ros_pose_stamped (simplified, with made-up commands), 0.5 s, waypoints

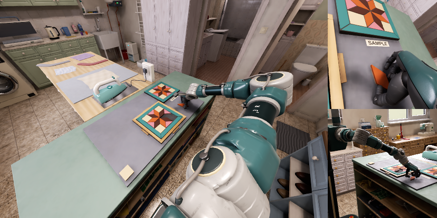R 407 -623 18, -1 0 -100, 75 -66 -1, 27, tips 17 18 107, 16 76 108, 6 43 74, -10 40 66, -22 39 60. Base. Head -48 44. Camera 106 -68 574, 48 -53 -70, -75 -66 0
pose: {position: {x: 0.4066, y: -0.6229, z: 0.0181}, orientation: {x: -0.911, y: -0.413, z: 0.006, w: 0.002}}
gripper: {position: 0.0266}
thumb: {thumb_x: 0.0165, thumb_y: 0.0182, thumb_z: 0.1068}
index: {index_x: 0.0163, index_y: 0.0762, index_z: 0.1081}
middle: {middle_x: 0.0065, middle_y: 0.0435, middle_z: 0.0739}
ring: {ring_x: -0.0101, ring_y: 0.0402, ring_z: 0.0661}
little: {little_x: -0.0217, little_y: 0.0393, little_z: 0.0596}
base: {forward: 0.0000, left: 0.0000, turn_left: 0.000}
head: {pan: -0.844, tilt: 0.767}

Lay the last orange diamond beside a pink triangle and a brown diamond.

pose: {position: {x: 0.4073, y: -0.6218, z: 0.0112}, orientation: {x: -0.910, y: -0.414, z: 0.005, w: 0.002}}
gripper: {position: 0.0173}
thumb: {thumb_x: 0.0165, thumb_y: 0.0232, thumb_z: 0.1068}
index: {index_x: 0.0175, index_y: 0.0668, index_z: 0.1082}
middle: {middle_x: 0.0065, middle_y: 0.0433, middle_z: 0.0735}
ring: {ring_x: -0.0101, ring_y: 0.0404, ring_z: 0.0655}
little: {little_x: -0.0215, little_y: 0.0394, little_z: 0.0597}
base: {forward: 0.0000, left: -0.0002, turn_left: 0.000}
